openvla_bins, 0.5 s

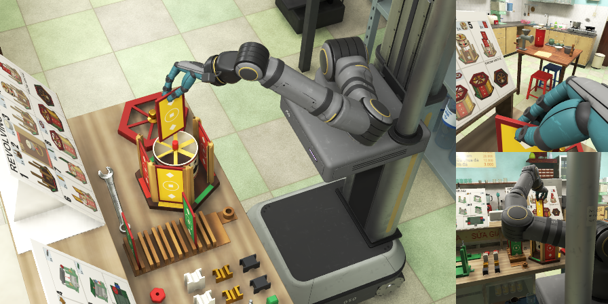R -128 -125 1564, -58 71 39, -56 -70 44, 1, tips 13 33 105, 18 46 106, 4 47 105. Base. Camera 1507, 1 -62 -78

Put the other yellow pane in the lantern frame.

132 96 161 127 170 182 0 128 128 128 128 128 128 128 128 128 128 128 128
